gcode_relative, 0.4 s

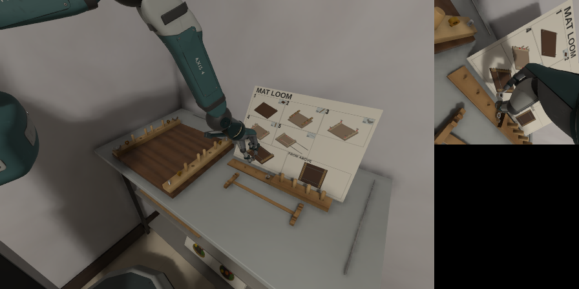R 673 -145 73, 11 -32 -94, 98 17 6, 19, tips 15 23 124, 15 70 125, 7 44 67. Base. Camera 194 -486 526, 55 61 -57, 73 -69 -4

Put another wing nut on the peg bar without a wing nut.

G91 G1 X17.8 Y76.5 Z31.7 A-2.7 B-12.7 C7.1 S4.1
